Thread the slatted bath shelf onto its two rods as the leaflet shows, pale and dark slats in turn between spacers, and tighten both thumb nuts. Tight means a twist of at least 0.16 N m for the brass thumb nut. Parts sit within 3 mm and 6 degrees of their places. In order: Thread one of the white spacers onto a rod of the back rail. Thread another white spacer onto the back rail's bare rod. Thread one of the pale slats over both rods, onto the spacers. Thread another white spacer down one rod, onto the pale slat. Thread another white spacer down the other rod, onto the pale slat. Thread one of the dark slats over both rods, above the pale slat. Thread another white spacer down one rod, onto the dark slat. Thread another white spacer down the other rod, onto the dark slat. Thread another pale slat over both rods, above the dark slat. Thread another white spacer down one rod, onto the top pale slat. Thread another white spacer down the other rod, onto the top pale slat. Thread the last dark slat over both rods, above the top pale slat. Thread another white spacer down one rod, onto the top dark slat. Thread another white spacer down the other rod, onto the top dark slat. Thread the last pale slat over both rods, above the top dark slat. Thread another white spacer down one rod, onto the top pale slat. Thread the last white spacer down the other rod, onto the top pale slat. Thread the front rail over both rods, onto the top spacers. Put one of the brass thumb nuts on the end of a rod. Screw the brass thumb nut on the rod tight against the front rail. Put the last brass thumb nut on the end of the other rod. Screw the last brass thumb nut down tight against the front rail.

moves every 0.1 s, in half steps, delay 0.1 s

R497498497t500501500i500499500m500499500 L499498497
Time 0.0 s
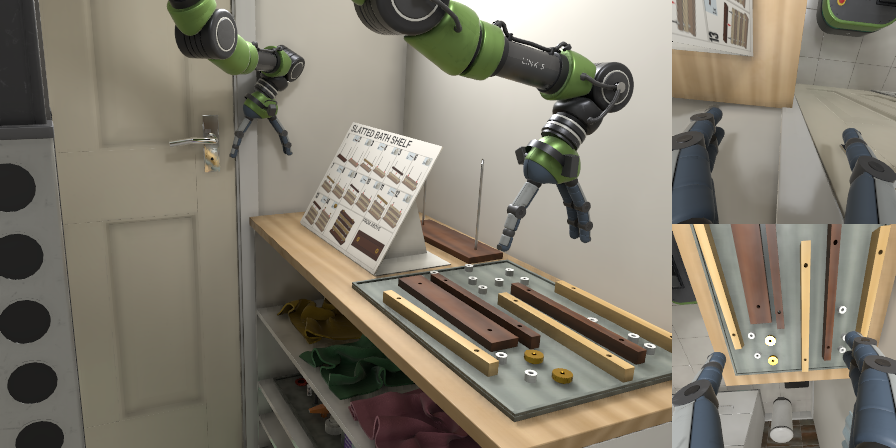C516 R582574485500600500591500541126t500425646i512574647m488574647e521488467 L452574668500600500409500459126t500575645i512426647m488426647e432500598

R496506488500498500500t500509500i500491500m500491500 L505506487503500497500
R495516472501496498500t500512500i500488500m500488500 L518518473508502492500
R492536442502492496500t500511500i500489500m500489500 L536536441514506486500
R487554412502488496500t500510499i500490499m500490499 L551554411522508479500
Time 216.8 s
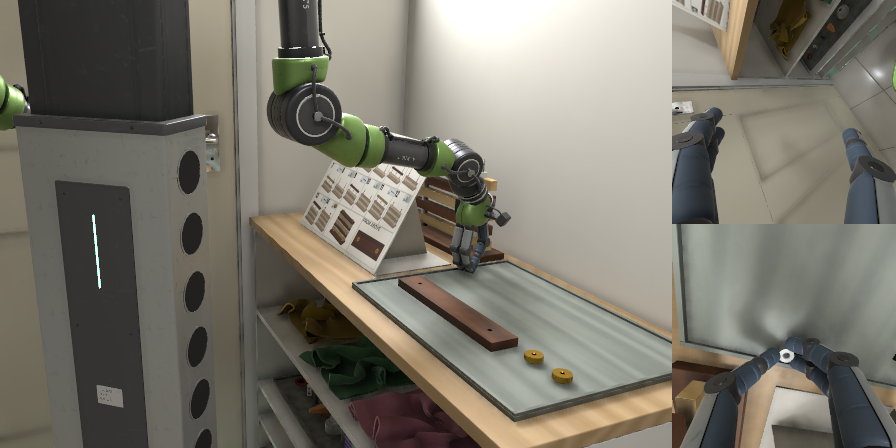C516 R573614568500600500428500431007t500487645i512510647m488513647e488532518 L398604584534564569472577442126t500575645i512426647m488426647e353507491

hold
hold
R497464501501494503500
R493426505501486507500
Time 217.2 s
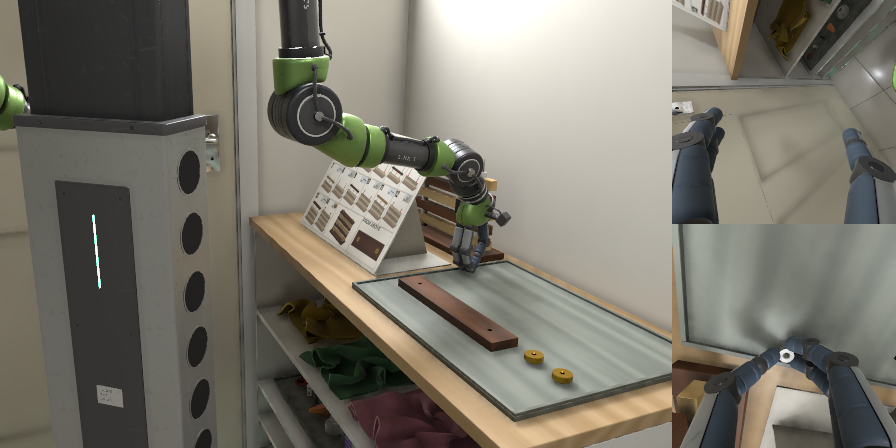C516 R573614568499600500428500431007t500487645i512510647m488513647e488532519 L398604584534564569472577442126t500575645i512426647m488426647e353507491

R486384517502470517500
R476364532503456527500t500506498i500496498
R474356556503448531500m500493498
R475360580502448526500
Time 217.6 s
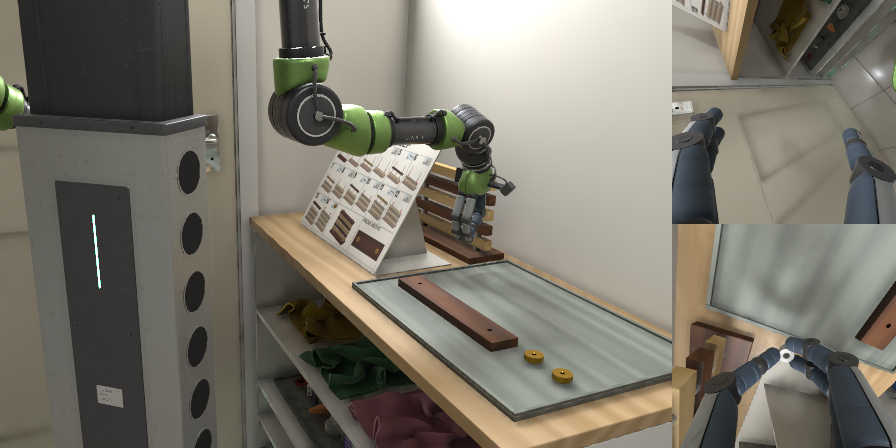C516 R571595572489599500441494419007t500487645i512510647m488513647e488532519 L398604584534564569472577442126t500575645i512426647m488426647e353507491

R481378606500456516500t500506497
R485400628503468504500
R485418644503480495500
R481428651503488490500
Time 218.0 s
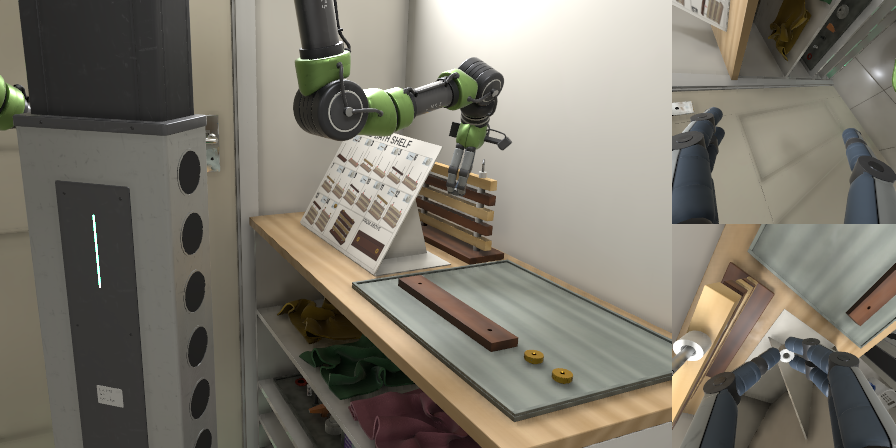C516 R568576590482598497463491408006t500488645i512510646m488512647e499530526 L398604584534564569472577442126t500575645i512426647m488426647e353507491

R476430653502488488500
R471430653502488488500
R469432652502486488500
R470436650504486489500
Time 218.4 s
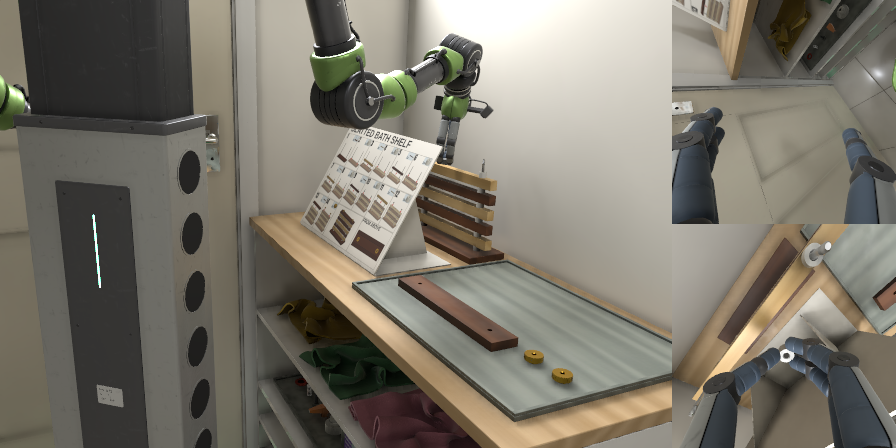C516 R564564616490599497469494405006t500488645i512510646m488512647e506527538 L398604584534564569472577442126t500575645i512426647m488426647e353507491

R474448639504486489500
R478458623505490487500
R485470590506492489500
R490480560505496491500
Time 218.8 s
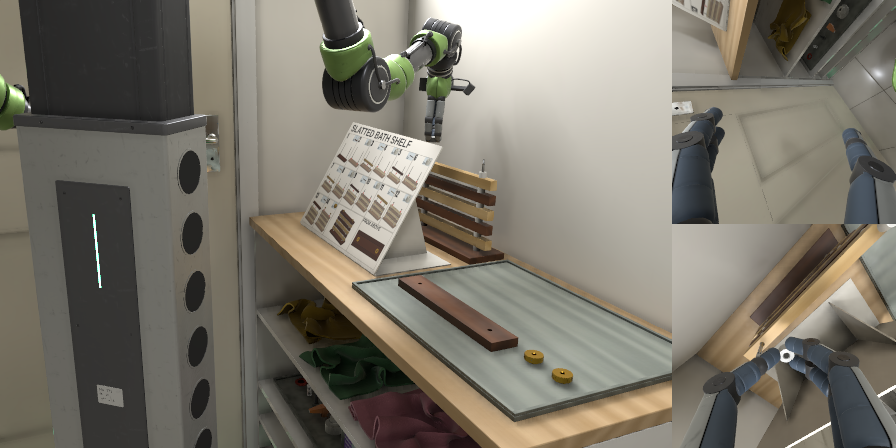C516 R560556639497600498476497403006t500488645i512510646m488512647e511522552 L398604584534564569472577442126t500575645i512426647m488426647e353507491

R492488535
R496492520
R497496510503500499500
R500498504
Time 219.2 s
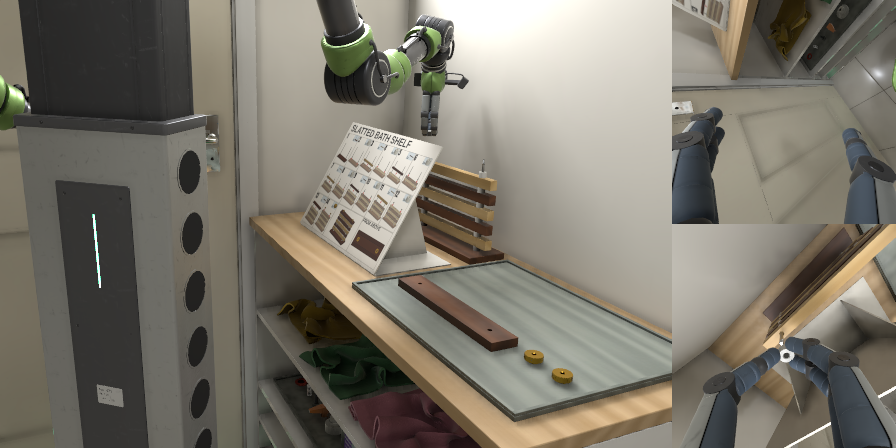C516 R559554646500600499477499403006t500488645i512510646m488512647e511519558 L398604584534564569472577442126t500575645i512426647m488426647e353507491

hold
hold
hold
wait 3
Rt500505499m500492497
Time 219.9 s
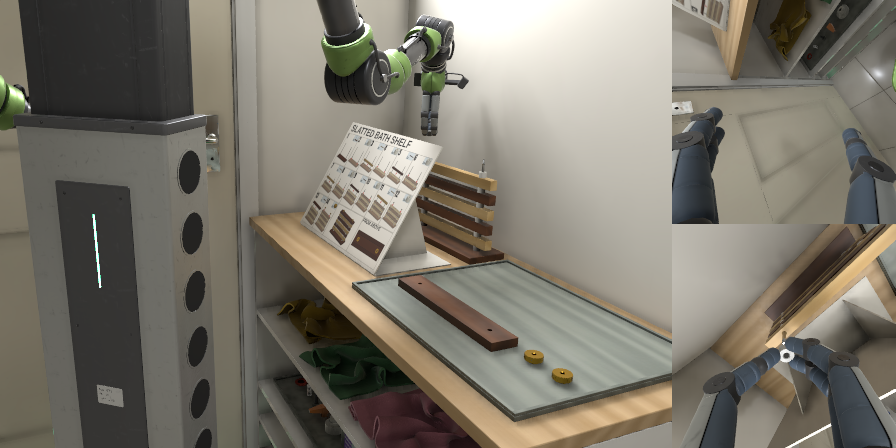C516 R559554646500600500477500403006t500488645i512510646m488512647e511519558 L398604584534564569472577442126t500575645i512426647m488426647e353507491

R497496496
hold
hold
hold
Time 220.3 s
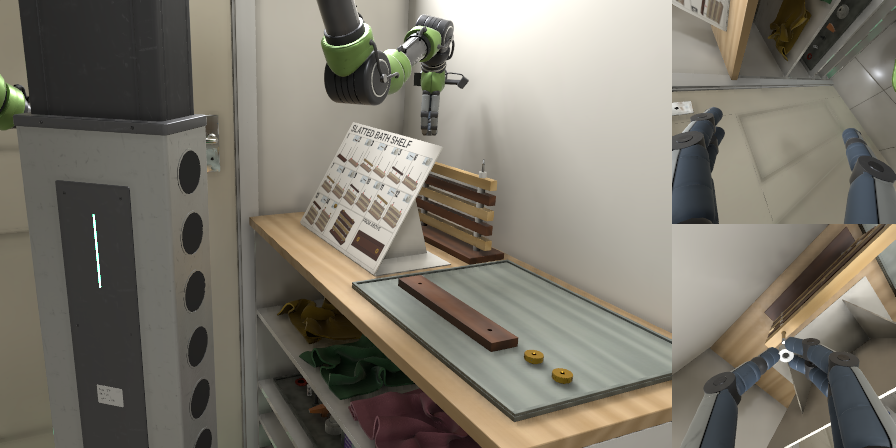C516 R559554646500600500477500403007t500487646i512510646m488512647e511519558 L398604584534564569472577442126t500575645i512426647m488426647e353507491

R498512499
R497526501
R496534503
R497534501
R498538499
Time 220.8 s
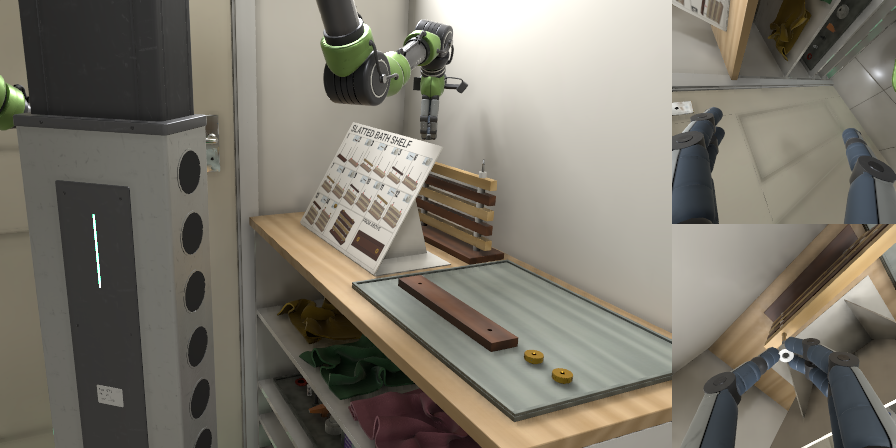C516 R559557646500600500477500403007t500487646i512510646m488512647e511519557 L398604584534564569472577442126t500575645i512426647m488426647e353507491

R497544496501502498500
R499550497501504498500
R499550497501506498500
R499536497
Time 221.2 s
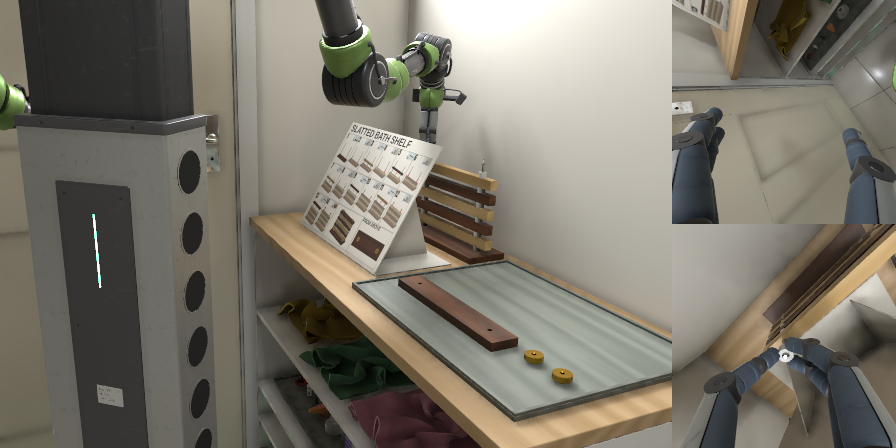C516 R559565647500600500476500403007t500487646i512510646m488512647e510520556 L398604584534564569472577442126t500575645i512426647m488426647e353507491

R497518496500502500500t500505498i500498499m500495498
Rt500502499i500499499m500498499
Rt500499500i500501500m500501500
Rt500498500i500502500m500502500
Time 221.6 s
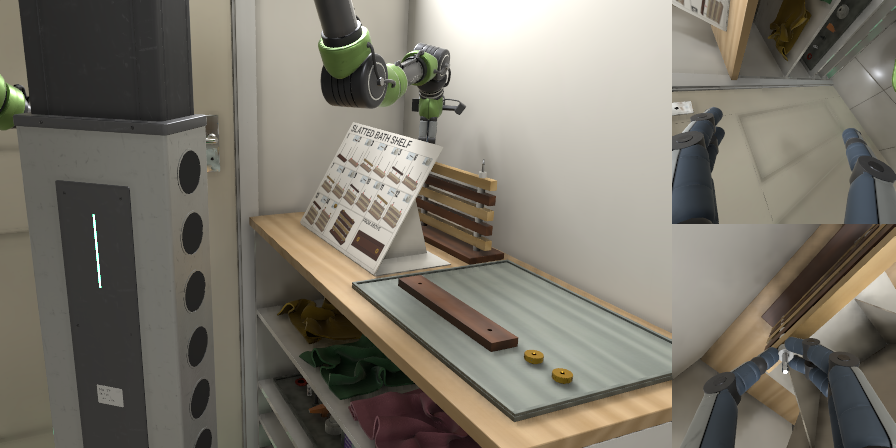C516 R559570647500600500474500403007t500486646i512510646m488512647e510520556 L398604584534564569472577442126t500575645i512426647m488426647e353507491

Rt500497500i500504500m500504500
Rt500496500i500505500m500505500
Rt500492500i500509501m500508500
Rt500494500
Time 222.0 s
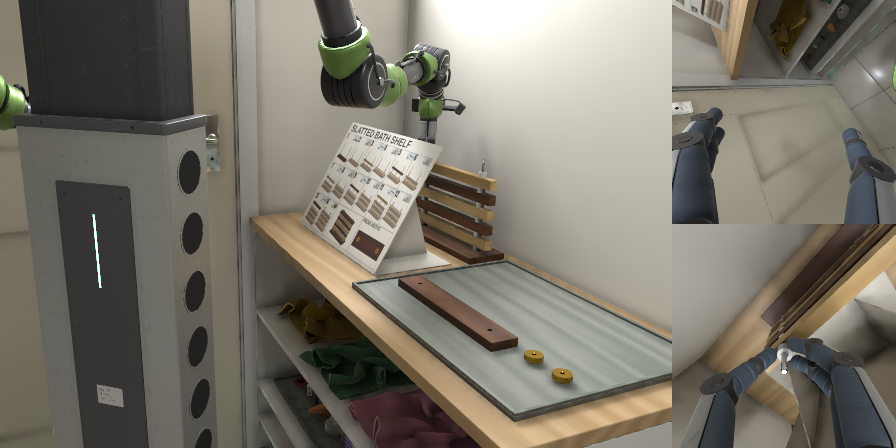C516 R559570646500600500474500403014t500483646i512513646m488515647e509520556 L398604584534564569472577442126t500575645i512426647m488426647e353507491

Rt500497499
Ri500503500
hold
hold
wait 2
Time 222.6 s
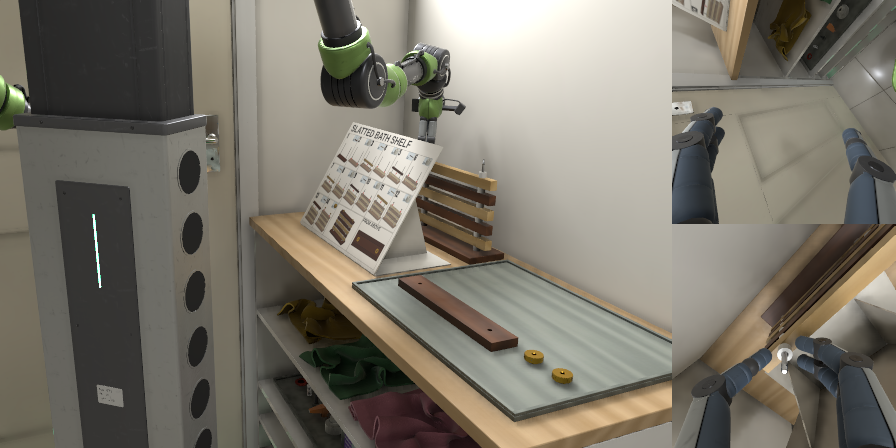C516 R559570646500600500474500403026t500478645i512521647m488521647e509520556 L398604584534564569472577442126t500575645i512426647m488426647e353507491

R498488499e500490500 L499490497e500490500
R498472499e500472500 L499472497e500472500
R498452499e500456500 L499454497e500456500
R499440497e502448501 L498442499e498446499
R499440497e500446500 L498442499e498446499
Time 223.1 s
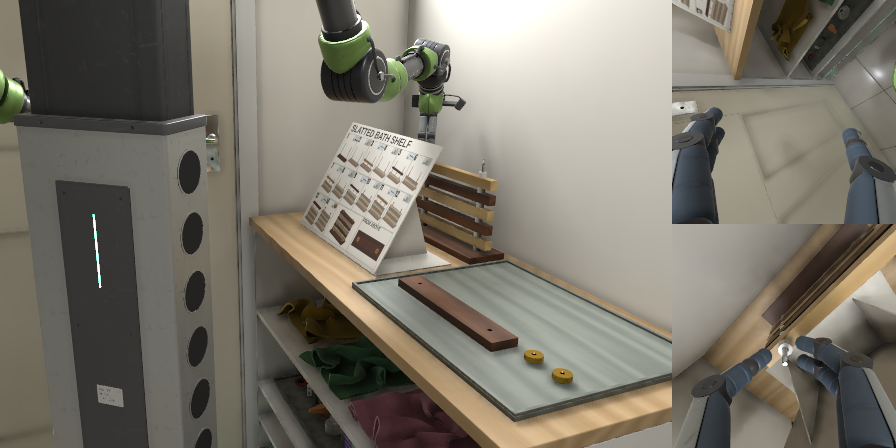C516 R559566647500600500474500403026t500478645i512521647m488521647e510517556 L398600584534564569472577442126t500575645i512426647m488426647e353503491

R499448497e500446500 L498448499e501448503
R499464497e500458500 L499466497e501462503
hold
R499494497
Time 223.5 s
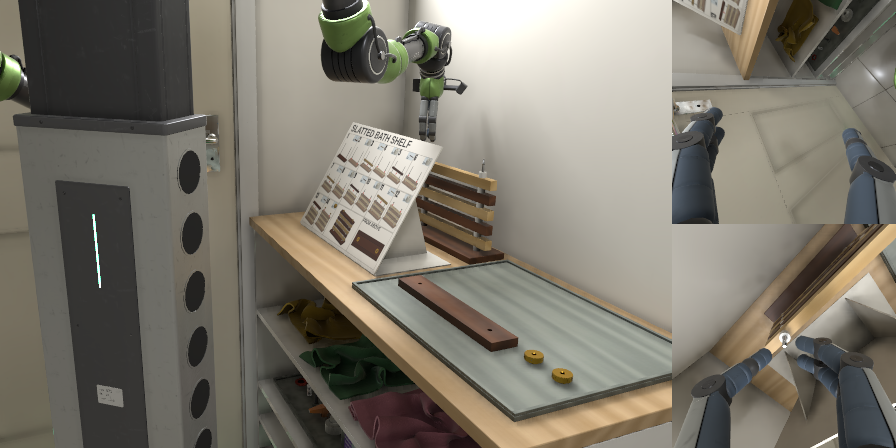C516 R559557647500600500474500403026t500478645i512521647m488521647e510508556 L398592584534564569472577442126t500575645i512426647m488426647e353495491

hold
hold
hold
R504494475499494497500t500495501i500505500m500505500
R511492447498488495500t500486501i500514500m500513500
